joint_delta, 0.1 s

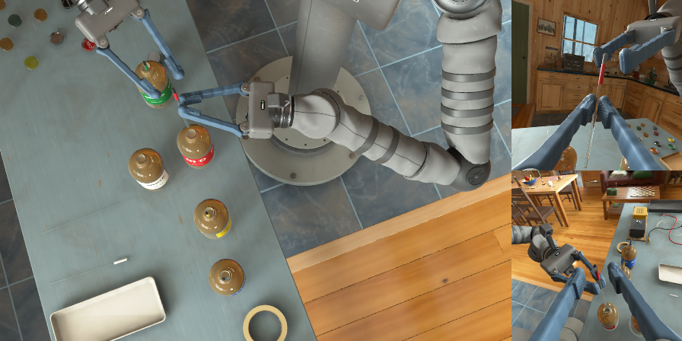R joints 62 54 -33 121 -97 81 -36, 471 -106 406, 23 83 -50, 97 -26 0, 36. L joints 40 37 -57 132 17 -27 -129, 471 -76 331, 50 -86 11, -87 -50 0, 3. Camera 695 220 1238, -20 -13 -97, -52 85 -1

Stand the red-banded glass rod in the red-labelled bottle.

R496481485504477483515500 L499500500500500501500501
